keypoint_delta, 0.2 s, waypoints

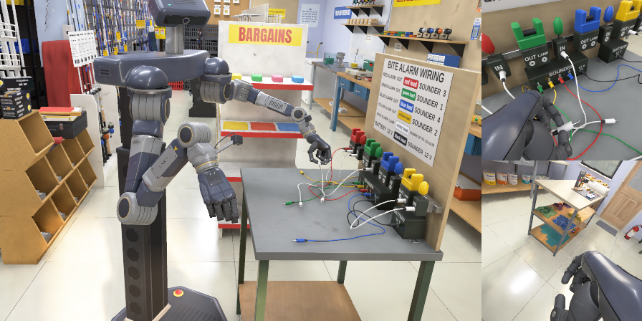R -2 478 900, 24 97 9, 35 0 -94, 8, tips 17 30 106, 18 63 108, 7 44 74, -10 40 66, -21 39 60. L 356 556 1562, -14 86 -49, -99 -11 10, 1, tips 18 -35 106, 19 -56 108, 7 -46 62, -10 -44 55, -22 -42 51. Base. Camera 661, 2 33 94, 100 -5 0

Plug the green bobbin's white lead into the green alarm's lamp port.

R500500499498500505502500497t500500500i500501500m500500500r500500500l501500499 L501494498521499494513499500t501490495i502509494m500500500r500500500l500500500 B500500500
